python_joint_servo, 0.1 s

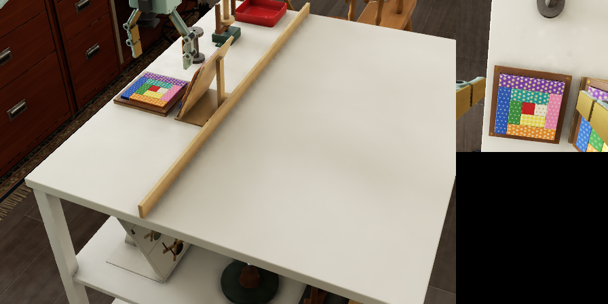R joints 4 69 44 0 66 2, 1104 -77 890, 1 0 -100, -11 -99 0, 154. Torso joints 160. Base. Camera -192 -751 1716, 73 27 -63, 33 -94 -2
arm.servo_j([0.071, 1.213, 0.768, 0.000, 1.151, 0.036])
arm.gripper.move(0.154)
torso.move(0.160)
base.move(0.000, 0.000, 0.000)

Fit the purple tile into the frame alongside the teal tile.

arm.servo_j([0.072, 1.139, 0.851, 0.000, 1.148, 0.036])
arm.gripper.move(0.176)
